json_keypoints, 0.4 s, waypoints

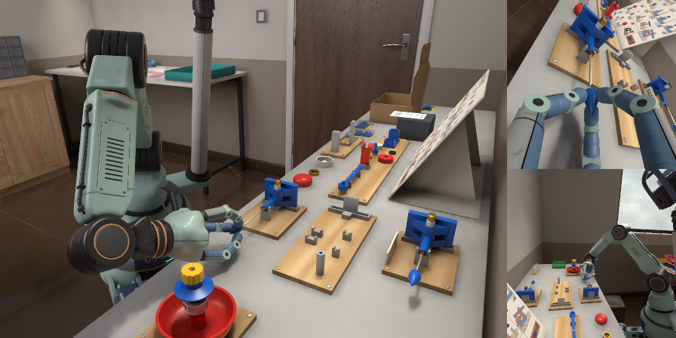R 433 39 828, -16 94 -31, 95 23 20, 13, tips 0 -14 146, 12 7 146, -13 7 146. Base. Camera 963 -249 1202, -78 50 -39, 55 84 -2
{"arm": {"points": [452.0, -73.7, 864.6, 417.4, 35.1, 824.3, 448.8, 42.5, 830.9], "thumb": [0.0, -14.3, 145.9], "index": [12.4, 7.2, 146.1], "middle": [-12.7, 7.2, 146.0]}, "base": [0.0, 0.0, 0.000]}

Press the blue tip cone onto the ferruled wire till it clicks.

{"arm": {"points": [450.4, -70.7, 863.1, 422.3, 39.8, 824.5, 441.6, 44.3, 828.5], "thumb": [0.0, -9.2, 143.6], "index": [5.6, 3.3, 142.9], "middle": [-6.4, 3.1, 142.8]}}
